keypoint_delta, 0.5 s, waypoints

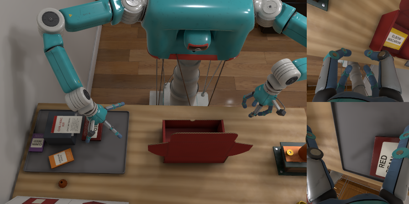R -191 1030 512, 35 94 1, -65 23 72, 126, tips 0 -103 101, 103 0 101, 0 103 102, -103 0 102. L 381 931 525, -22 97 -10, -42 -19 -89, 45, tips 0 29 123, 29 0 123, 0 -29 123, -29 0 123. Base. Camera 1899, 0 86 51, 100 0 0

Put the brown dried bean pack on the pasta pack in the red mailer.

R501531500498502499497500499t500500500i500500500m500501500r500500500 L500500500503502503499500495t500500500i500500500m500500500r500500500 B500500500
